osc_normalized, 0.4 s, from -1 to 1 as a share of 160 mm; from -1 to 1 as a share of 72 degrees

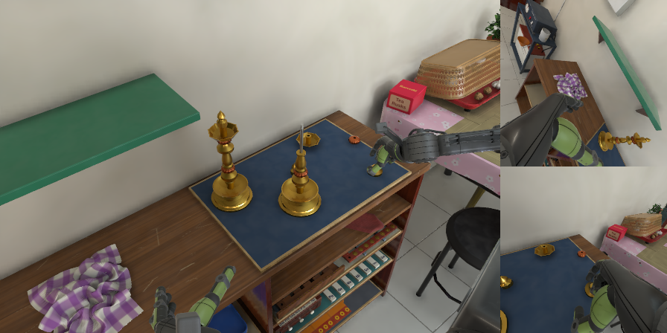R 460 -368 86, 46 20 -87, 41 -91 0, 33, tips 15 14 109, 16 80 110, 7 43 74, -10 41 66, -22 39 59. L 407 301 332, 61 -76 -24, -64 -65 41, 96, tips 15 12 123, 21 -106 124, 4 -106 125, -13 -107 122, -28 -104 102. Base. Camera 110 454 841, 54 -52 -66, -73 -68 -6

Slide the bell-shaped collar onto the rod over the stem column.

[-0.157, -0.349, -0.152, 0.006, 0.005, -0.146, 0.32, 0.000, 0.000, 0.000, 0.000, 0.000, 0.000, 0.000, 0.000, 0.000, 0.000, 0.000, 0.000, 0.000, 0.000, 0.000, -0.003, -0.002, 0.001, 0.000, 0.000, 0.000, -1.00, 0.000, 0.000, 0.000, 0.000, 0.000, 0.000, 0.000, 0.000, 0.000, 0.000, 0.000, 0.000, 0.000, 0.000, 0.000, 0.000, 0.000, 0.000]
